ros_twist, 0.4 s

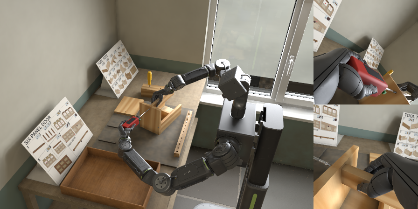R 537 -258 996, 14 48 -86, 96 -29 0, 11, tips 13 27 104, 17 51 105, 4 51 105, -11 51 102, -23 51 92. L 613 -24 1012, -30 -95 1, -95 30 0, 35, tips 12 -15 104, 18 -63 105, 3 -62 105, -12 -62 102, -23 -59 92. Base. Camera 100 1255 2134, 22 -78 -58, -96 -28 2

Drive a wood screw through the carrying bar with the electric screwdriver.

right_twist: {linear: {x: 0.000, y: 0.000, z: 0.000}, angular: {x: 0.00, y: 0.00, z: 0.00}}
right_gripper: {position: 0.001}
right_thumb: {thumb_x: 0.000, thumb_y: 0.000, thumb_z: 0.000}
right_index: {index_x: 0.000, index_y: 0.000, index_z: 0.000}
right_middle: {middle_x: 0.000, middle_y: 0.000, middle_z: 0.000}
right_ring: {ring_x: 0.000, ring_y: 0.000, ring_z: 0.000}
right_little: {little_x: 0.000, little_y: 0.000, little_z: 0.000}
left_twist: {linear: {x: -0.006, y: -0.013, z: 0.000}, angular: {x: 0.00, y: 0.00, z: 0.00}}
left_gripper: {position: 0.020}
left_thumb: {thumb_x: 0.000, thumb_y: 0.000, thumb_z: 0.000}
left_index: {index_x: 0.000, index_y: 0.000, index_z: 0.000}
left_middle: {middle_x: 0.000, middle_y: 0.000, middle_z: 0.000}
left_ring: {ring_x: 0.000, ring_y: 0.000, ring_z: 0.000}
left_little: {little_x: 0.000, little_y: 0.000, little_z: 0.000}
cmd_vel: {linear: {x: 0.000, y: 0.000}, angular: {z: 0.000}}
